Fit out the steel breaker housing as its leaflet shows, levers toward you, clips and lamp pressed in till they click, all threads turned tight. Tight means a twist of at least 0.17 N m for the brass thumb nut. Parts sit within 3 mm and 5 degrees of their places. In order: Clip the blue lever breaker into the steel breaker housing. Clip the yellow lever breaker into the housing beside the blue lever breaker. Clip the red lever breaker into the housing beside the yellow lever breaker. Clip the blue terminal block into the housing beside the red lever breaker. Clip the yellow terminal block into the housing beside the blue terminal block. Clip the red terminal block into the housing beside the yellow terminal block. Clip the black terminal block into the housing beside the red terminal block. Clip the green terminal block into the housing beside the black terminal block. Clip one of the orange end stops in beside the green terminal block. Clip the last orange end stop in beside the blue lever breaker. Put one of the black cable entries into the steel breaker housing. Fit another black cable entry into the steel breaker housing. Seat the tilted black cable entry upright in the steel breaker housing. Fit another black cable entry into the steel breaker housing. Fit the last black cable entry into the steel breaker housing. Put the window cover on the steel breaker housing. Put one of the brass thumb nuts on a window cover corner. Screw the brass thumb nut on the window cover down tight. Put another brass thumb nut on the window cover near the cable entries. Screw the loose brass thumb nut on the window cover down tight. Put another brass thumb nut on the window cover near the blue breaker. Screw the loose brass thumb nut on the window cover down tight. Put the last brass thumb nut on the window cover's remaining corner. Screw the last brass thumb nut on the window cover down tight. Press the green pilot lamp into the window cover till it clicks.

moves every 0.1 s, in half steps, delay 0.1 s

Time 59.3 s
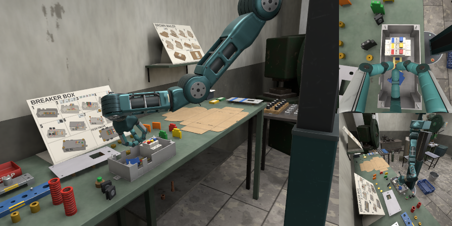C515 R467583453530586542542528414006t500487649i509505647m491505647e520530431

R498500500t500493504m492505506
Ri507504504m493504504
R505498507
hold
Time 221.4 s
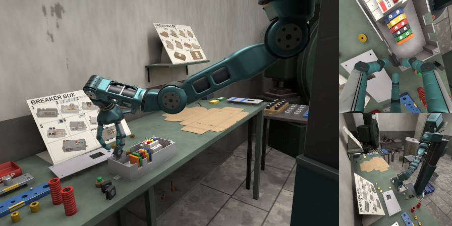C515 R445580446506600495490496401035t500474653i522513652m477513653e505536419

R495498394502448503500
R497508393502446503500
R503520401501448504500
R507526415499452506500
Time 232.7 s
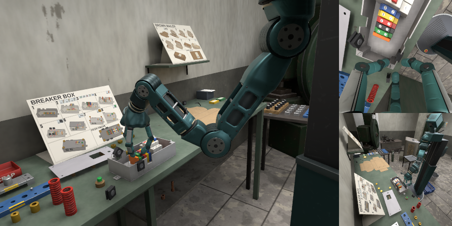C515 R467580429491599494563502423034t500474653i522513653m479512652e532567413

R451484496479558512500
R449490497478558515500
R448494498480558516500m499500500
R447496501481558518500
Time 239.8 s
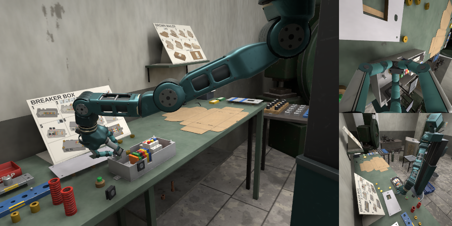C515 R445589448540574554579442521017t500483652i512507650m483510652e502531414

Rm510493495
R500498500m510493495
R500490500
R500480500
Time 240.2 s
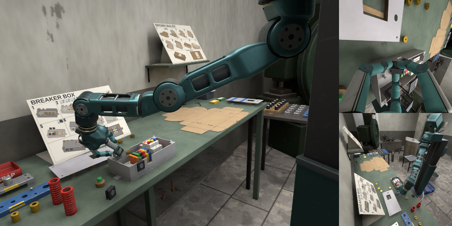C515 R445588448540574554579442521017t500483652i512507651m483510652e501531414

R500472500i496499498m510493495
R500470500m510493494
R500472500i496499498m510492494
R500478500i497499499m510492495
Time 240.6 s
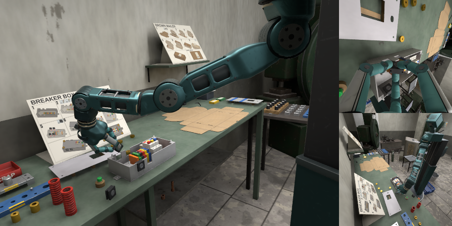C515 R445583447540574554579442522017t500483652i512507651m483510652e502531414

R503488500i496499498m510492495
Ri496499498m510492495
Ri496499498m510492494
R500498500i497499499m510492495
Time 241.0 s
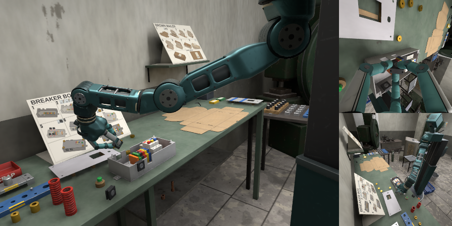C515 R445581447540574554579442522017t500483652i512507651m483510652e502531414

Ri497499499m510492495
Ri497500499m510491495
R500490500t499506497i497500498m510491494
R498472501497500502500t499506497i497500499m510491494
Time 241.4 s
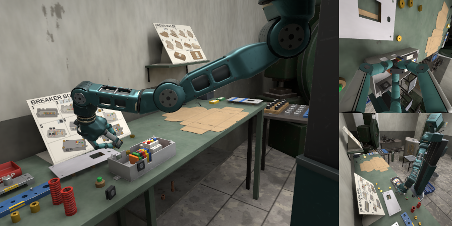C515 R445580447540574554579442521017t500483652i512507651m483510652e502531414

R498468504489500509500t499506497i497500499m510491494
R499482508477500516500t499506497i497500499m510491494
R503502510465500523500i496499499m511491494
R504516512455500530500i496500499m511490494
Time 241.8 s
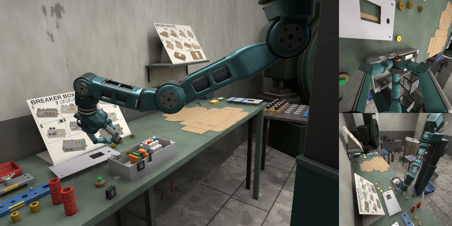C515 R444576448533583545583452528017t500483651i512507651m483510652e504536419

R507524512455500533500t499508497i495499498m512490493
R509520511456500532500t499509496i493498497m513489492
R509516508464498529500t499510496i493498497m514488491
R508512507470498524500t499508497i496499499m512489493
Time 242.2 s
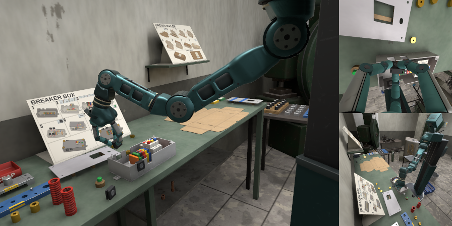C515 R445580450512598516591483539016t500484651i512507651m483510652e514546429

R508510504476500519500t499506497i498501499m509491494
R505506503483500514500t499506497i498501499m509491494
R504504502491500507500t499506497i498501499m511490493
Rt499506497i497501499m511490493
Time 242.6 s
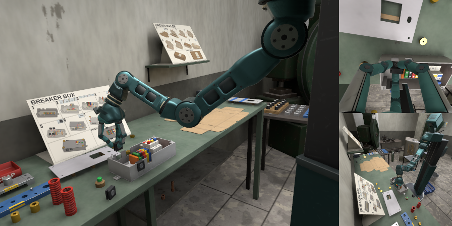C515 R446582450499600501591500541017t500484652i513507651m483510651e519551433

Ri497501500m511490494
Ri497501500m511490494
Ri497501500m511490494
Rt499506497i497501499m511490493
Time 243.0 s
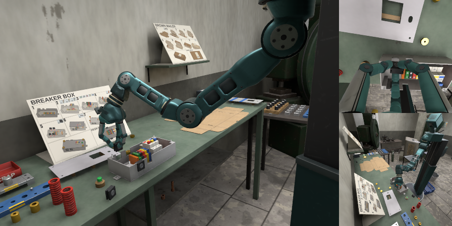C515 R446582450499600501591501541017t500483651i513507652m484510651e519551433

Rt499506498i497501499m511490494
Rt499506498i497501499m511490494
Rt499506497i497501499m511490493
Rt499506497i497501499m511490493
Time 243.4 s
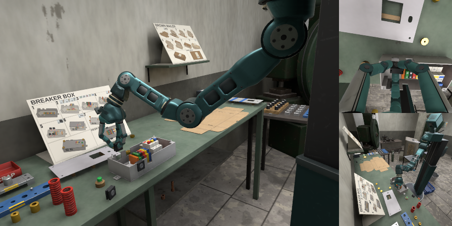C515 R446582450499600501591501541017t500483652i513507651m484510652e519551433

Rt499506497i497501499m511490493
R499504498497500500500t499506497i497501499m511490494
R496510495496498498500t499506497i497501499m510490494
R495514497496498498500t499506497i497501499m510490494
